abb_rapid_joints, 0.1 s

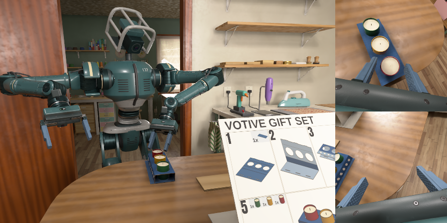R joints 65 86 -71 125 -116 49 33, 469 -329 157, 65 17 -74, 25 -97 0, 110. L joints 93 30 -117 117 -142 40 66, 445 -11 68, 44 -51 -74, -76 -65 0, 61. Torso joints 405. Base. Camera 1172 -317 362, -89 43 -18, 44 90 -1
T_ROB_R: MoveAbsJ [65.4,86.2,-70.6,125.4,-115.9,49.2,32.9], vmax, fine, tool0;
T_ROB_R: g_MoveTo 110.0;
T_ROB_L: MoveAbsJ [93.3,29.7,-117.0,117.2,-141.7,39.6,66.3], vmax, fine, tool0;
T_ROB_L: g_MoveTo 61.1;
Set_torso [405.0];
Set_base [0.0,0.0,0.0];

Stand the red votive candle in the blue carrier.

T_ROB_R: MoveAbsJ [65.6,86.3,-70.5,125.5,-115.7,49.4,32.8], vmax, fine, tool0;
T_ROB_L: MoveAbsJ [101.1,32.9,-117.2,123.3,-135.1,40.5,65.3], vmax, fine, tool0;
T_ROB_L: g_MoveTo 101.1;
Set_torso [403.9];
Set_base [-0.2,0.1,0.0];
